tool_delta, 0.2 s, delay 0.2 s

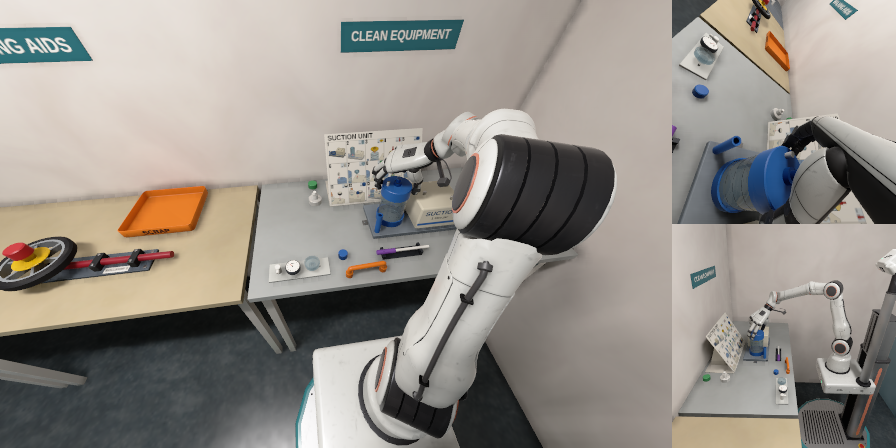R 220 510 650, 12 94 31, -93 0 37, 104, tips 19 2 176, 33 128 178, 8 127 178, -14 61 79, -31 59 72. Base. Camera 691, 0 74 68, 100 0 0

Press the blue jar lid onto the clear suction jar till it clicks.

R500500501500500500517t502494500i500511500m500511500r500497508l500499506 B500500500
